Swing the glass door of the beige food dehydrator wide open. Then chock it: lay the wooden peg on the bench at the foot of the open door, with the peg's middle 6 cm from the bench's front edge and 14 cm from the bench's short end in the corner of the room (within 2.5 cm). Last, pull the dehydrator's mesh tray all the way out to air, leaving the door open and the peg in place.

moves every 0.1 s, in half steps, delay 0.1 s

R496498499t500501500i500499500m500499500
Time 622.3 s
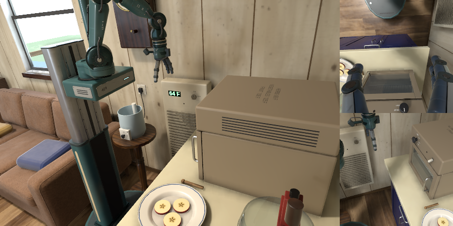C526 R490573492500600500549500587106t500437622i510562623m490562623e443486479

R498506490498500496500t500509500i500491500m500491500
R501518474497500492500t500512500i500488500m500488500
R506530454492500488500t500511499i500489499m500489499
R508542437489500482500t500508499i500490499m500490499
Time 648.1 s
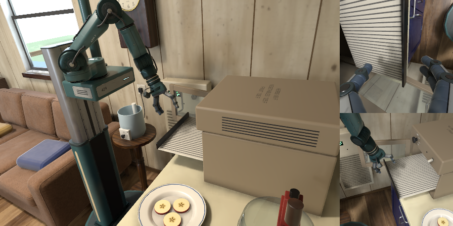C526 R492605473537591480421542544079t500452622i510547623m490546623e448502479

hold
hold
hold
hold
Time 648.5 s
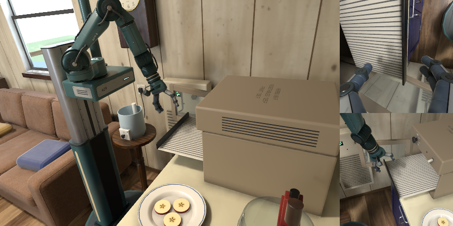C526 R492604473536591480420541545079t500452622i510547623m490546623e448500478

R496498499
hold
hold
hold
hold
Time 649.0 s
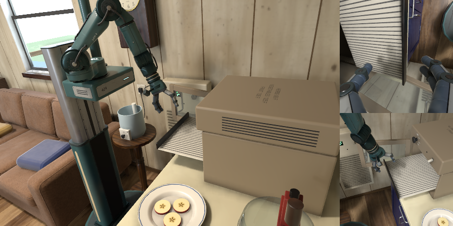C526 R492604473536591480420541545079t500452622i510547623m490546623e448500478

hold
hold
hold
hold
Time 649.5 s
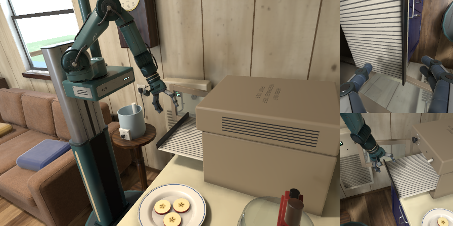C526 R492604473536591480420541545079t500452622i510547623m490546623e448500478

done
